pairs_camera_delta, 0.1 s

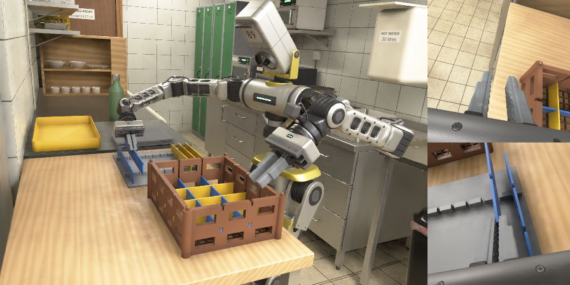R -307 25 1342, 28 81 -52, -91 6 -40, 3. L 94 75 731, -73 67 -15, -43 -28 86, 20. Base. Camera 497, 6 -96 -28

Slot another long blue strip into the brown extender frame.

R: position x=+8 y=-46 z=-18 rotation rx=+0.1 ry=-0.1 rz=-0.1 grip=-3 | L: position x=+0 y=+0 z=+0 | base forward=+0 left=+0 turn_left=+0.0
